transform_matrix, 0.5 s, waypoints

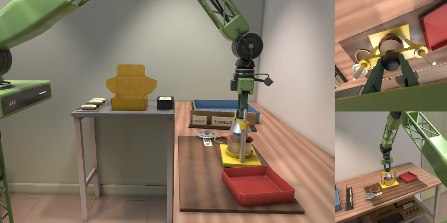R 965 13 995, 0 0 -100, -8 -100 0, 37. Base. Camera 734 -918 1237, -4 97 -24, 100 4 0
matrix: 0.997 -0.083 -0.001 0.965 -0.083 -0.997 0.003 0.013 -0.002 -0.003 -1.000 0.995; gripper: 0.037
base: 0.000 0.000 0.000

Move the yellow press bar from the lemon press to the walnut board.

matrix: 0.997 -0.083 -0.001 0.965 -0.083 -0.997 0.003 0.013 -0.001 -0.003 -1.000 1.018; gripper: 0.027
